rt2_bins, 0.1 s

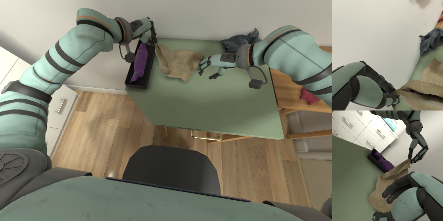R 494 -96 844, 8 20 -98, 27 94 21, 28, tips 13 20 104, 18 61 105, 3 60 106. L 578 114 903, 36 -26 -90, -74 52 -44, 0, tips 13 -32 106, 17 -43 106, 3 -40 106. Base. Camera 208 10 1203, 33 8 -94, 13 -99 -4

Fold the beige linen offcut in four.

0 132 135 125 124 129 140 156 128 128 128 128 128 128 128 128 128 128 128 128 128 128 128 254 128 128 128 128 128 128 128 128 128 128 128 128
